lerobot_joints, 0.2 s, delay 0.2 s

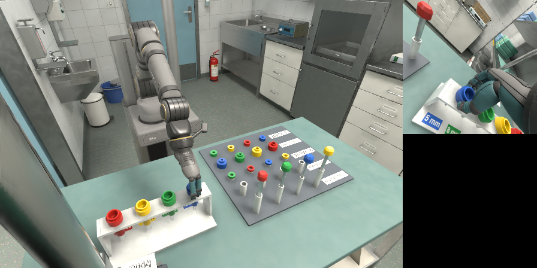R joints 4 26 3 95 -13 23 16, 593 -14 133, -1 0 -100, 99 -14 -1, 32, tips 13 16 104, 18 60 106, 3 60 105. Torso joints 573. Base. Camera 972 -144 595, -75 32 -58, 41 91 -3
{"j1.pos": 3.8, "j2.pos": 26.0, "j3.pos": 2.6, "j4.pos": 95.3, "j5.pos": -12.7, "j6.pos": 22.7, "j7.pos": 16.1, "grip.pos": 39, "thumb_x.pos": 13.0, "thumb_y.pos": 16.1, "thumb_z.pos": 104.3, "index_x.pos": 17.6, "index_y.pos": 60.3, "index_z.pos": 105.6, "middle_x.pos": 3.4, "middle_y.pos": 60.3, "middle_z.pos": 105.2, "t1.pos": 572.8, "forward.pos": 0.0, "left.pos": 0.0, "turn_left.pos": 0.0}

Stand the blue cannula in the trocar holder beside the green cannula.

{"j1.pos": 2.1, "j2.pos": 21.1, "j3.pos": 4.8, "j4.pos": 93.8, "j5.pos": -11.9, "j6.pos": 29.3, "j7.pos": 15.1, "grip.pos": 53, "thumb_x.pos": 13.2, "thumb_y.pos": 10.3, "thumb_z.pos": 104.4, "index_x.pos": 17.2, "index_y.pos": 68.5, "index_z.pos": 105.7, "middle_x.pos": 3.4, "middle_y.pos": 67.4, "middle_z.pos": 105.3, "t1.pos": 572.8, "forward.pos": -0.1, "left.pos": 0.0, "turn_left.pos": 0.0}
